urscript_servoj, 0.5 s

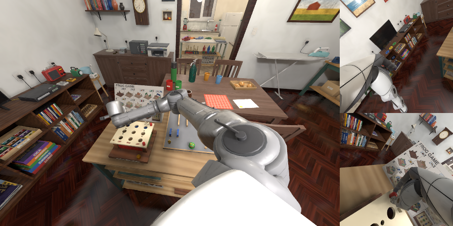R joints 62 39 -78 85 31 -76 90, 764 -193 129, 1 -11 -99, 93 -35 5, 4, tips 16 36 133, 18 65 136, 7 48 71, -11 36 71. L joints 119 129 -87 133 -85 84 -137, 353 420 492, -1 0 -100, -97 -26 1, 104, tips 9 10 133, 25 -112 135, 6 -113 135, -11 -113 131. Torso joints 794. Base. Head -42 42. Camera 118 -55 719, 55 -50 -67, -67 -74 0
servoj([1.0867, 0.6752, -1.3537, 1.4832, 0.5484, -1.3290, 1.5646]) # right
rq_move(246) # right
set_thumb([0.016, 0.036, 0.133]) # right
set_index([0.018, 0.065, 0.136]) # right
set_middle([0.007, 0.048, 0.071]) # right
set_ring([-0.011, 0.036, 0.071]) # right
servoj([2.0815, 2.2498, -1.5170, 2.3159, -1.4908, 1.4748, -2.3968]) # left
rq_move(0) # left
set_thumb([0.009, 0.010, 0.133]) # left
set_index([0.025, -0.112, 0.135]) # left
set_middle([0.006, -0.113, 0.135]) # left
set_ring([-0.011, -0.113, 0.131]) # left
set_torso([0.794])
set_base([0.000, 0.000, 0.0000])
set_head([-0.7333, 0.7345])

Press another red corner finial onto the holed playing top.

servoj([1.0886, 0.6758, -1.3525, 1.4841, 0.5507, -1.3298, 1.5624]) # right
rq_move(230) # right
set_thumb([0.015, 0.030, 0.133]) # right
set_index([0.016, 0.070, 0.135]) # right
set_middle([0.007, 0.047, 0.071]) # right
set_ring([-0.011, 0.037, 0.071]) # right
servoj([2.0806, 2.2486, -1.5185, 2.3158, -1.4921, 1.4734, -2.3958]) # left
set_base([0.000, 0.000, -0.0002])
